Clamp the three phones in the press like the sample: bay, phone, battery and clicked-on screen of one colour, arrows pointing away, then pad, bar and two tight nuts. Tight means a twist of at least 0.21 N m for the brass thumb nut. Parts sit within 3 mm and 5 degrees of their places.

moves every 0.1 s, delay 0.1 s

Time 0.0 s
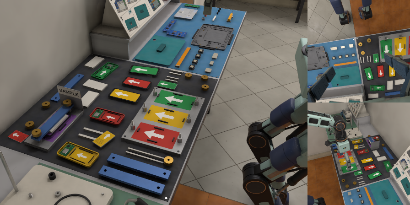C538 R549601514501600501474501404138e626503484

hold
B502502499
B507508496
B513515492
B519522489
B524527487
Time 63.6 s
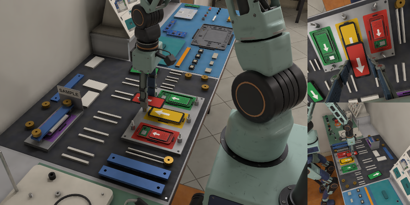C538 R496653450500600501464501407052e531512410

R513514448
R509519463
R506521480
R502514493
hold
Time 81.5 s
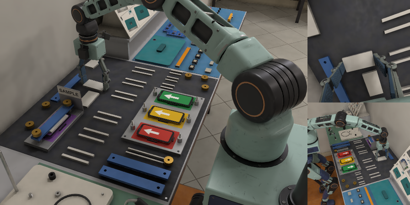C538 R444670498501600501591499458087e506567446

hold
hold
hold
R505489496
R513479490
R528477480500499500500
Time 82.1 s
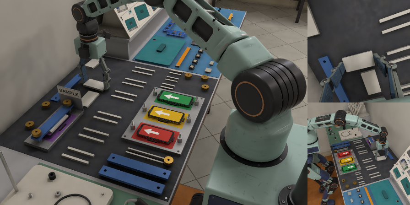C538 R445667497501600501591499458087e506564446

R542482470e535447493
R548485465499499500500
R549486465
R548487465499499499500
R549487465499498499500
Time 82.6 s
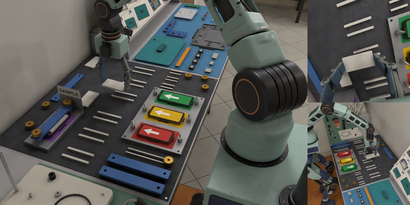C538 R471657479500600502592501460087e527533438

R550487465
R549488466499499499500
R548490466
R549493465499499499500
R549502466499498499500
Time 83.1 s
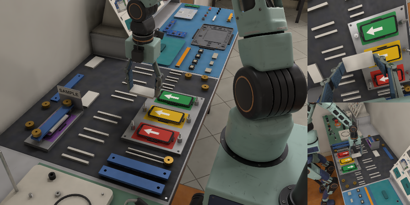C538 R495652462500600502592501462087e539518426

R544513469
R530522480499499499500
R514524491
R504516497
hold
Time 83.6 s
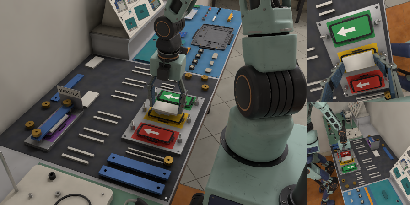C538 R511661450501600501593499464087e544515422

hold
R500500501
R500501500
R499504499
R499508497
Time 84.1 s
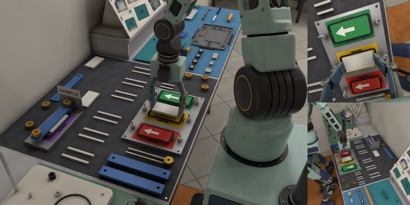C538 R511661450501600501593499464087e544515422

R499509498499500500500
R500507499
hold
R500501500
hold
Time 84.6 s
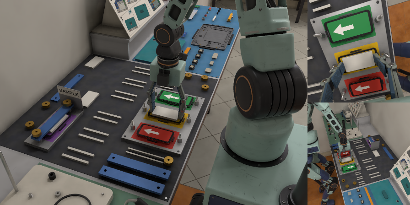C538 R511665449501600500593499464087e542517425

hold
R500501500500500500514
R500501500500500500511
hold
hold
hold
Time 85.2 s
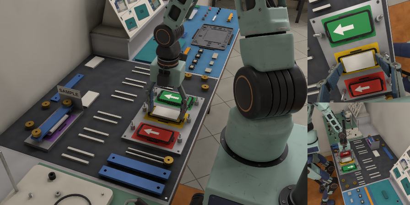C538 R511665449501600500593499464098e542517425

hold
R498486501
R494472502500500500462
R481469507
R465475513
R453487517
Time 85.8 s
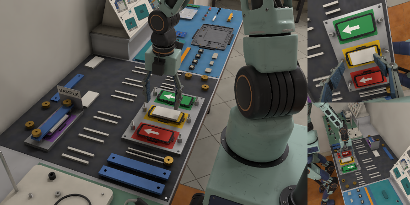C538 R503653453501600501593499464076e544513419

R448497518
R449505519
R449508519
R448510519500500501500
R448510519
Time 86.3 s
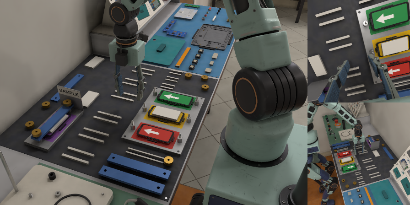C538 R478654462502600500593499464060e532522428

R450510519
R449510519
R450510519
R452510518
R462511514
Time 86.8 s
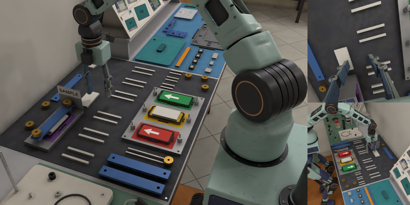C538 R450660472502600500593498464060e515540437

R473510510
R487506505
hold
hold
hold
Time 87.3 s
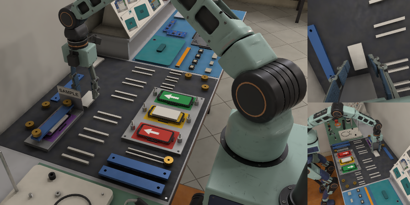C538 R440663476501600500593499464060e506550439

R501506503
R501511504
R501514503
R500511501
R499506500
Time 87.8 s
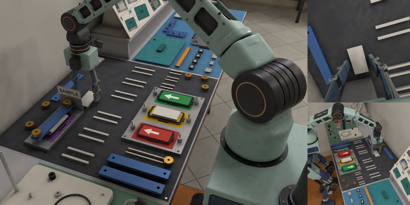C538 R441668477501600500593499464060e506553440

R500502500
hold
hold
R500500500500500500478
hold
hold
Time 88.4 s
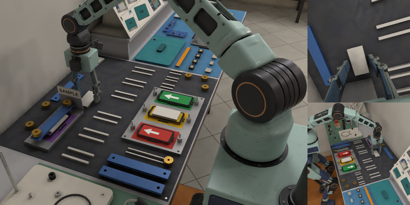C538 R441669477501600501593499464055e506553440

hold
hold
hold
R500500500500500500491
hold
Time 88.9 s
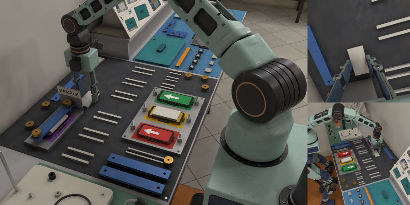C538 R441669477501600501593499464045e506553440

hold
hold
hold
R505489496500504500500
R512479490500509500500
R525477480500518500500
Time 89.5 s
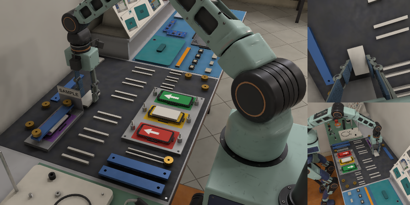C538 R443664475500600501591500458045e508548438

R537483470500526499500
R543486466500529499500
R546486464499530499500
R545487464499530499500
R545488465499531499500
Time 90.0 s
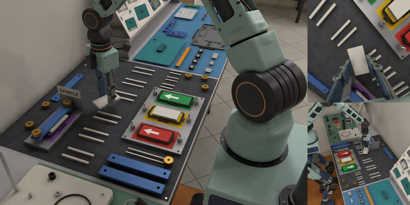C538 R463657459500600502561501421045e517529427

R544488465499530499500
R544488465499530499500
R545489464499531499500
R546493464499531499500
R545504465499531499500
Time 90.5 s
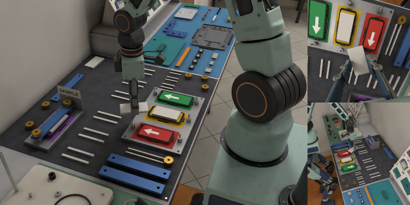C538 R490651437500600501501501400045e531510405

R540514469500529499500
R527522479500524499500
R513523490499517499500
R504516497499509499500
R501505500500502500500
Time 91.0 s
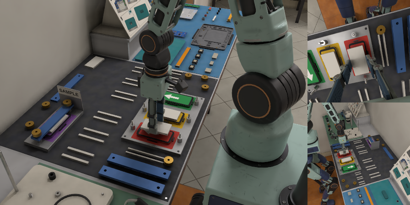C538 R502660428501600500464501407045e530509403

hold
hold
hold
hold
R498504498
R497509497
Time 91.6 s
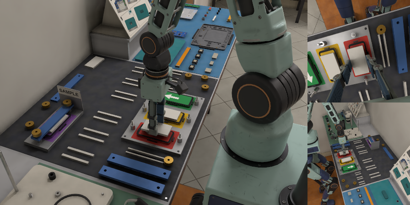C538 R502660428501600501464501407045e528510404

R498509498
R499507499
R500504500499500501500
R500502500
R500502500500500500500
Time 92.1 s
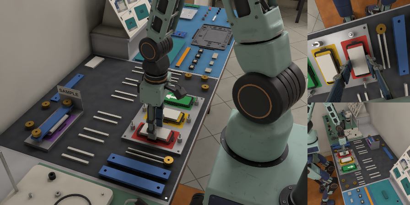C538 R502663427500600500464500407045e526512406

hold
hold
R500502500500500500515
R500502500500500500511
hold
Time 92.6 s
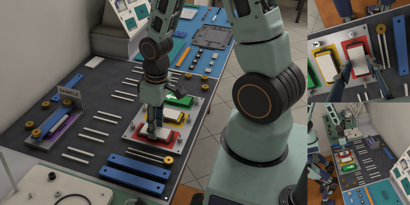C538 R502664427500600501464501407049e526512406

hold
hold
hold
R497489505
R493479512500501500539
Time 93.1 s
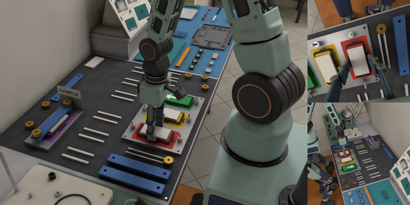C538 R502663427501600500464501407056e526512407

R485478527
R476482541
R473485548499501500500
R473485549500502500500
R474486547
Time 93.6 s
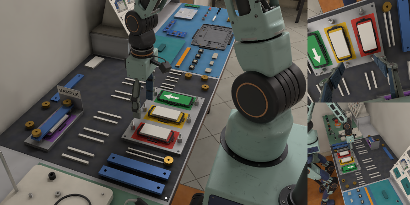C538 R490652449501600500462500408095e528513410

R473487548501501500500
R473487549
R473486549500502501500
R473486548
R473487548501501501500
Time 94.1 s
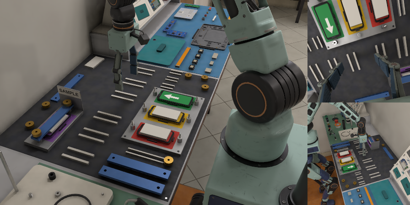C538 R476645472501600499460500409095e523520420

R474487548501501500500
R473486550501502500500
R473487549
R474488546501501501500
R479492538
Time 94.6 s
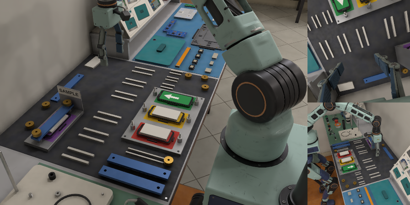C538 R462637498501600499457500410095e514536433

R486498526501501501500
R492500514
hold
hold
hold
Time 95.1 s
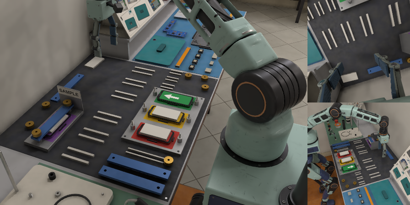C538 R457636508501600500456500410095e509549440

hold
B500497500
B501494500
B501494500
hold
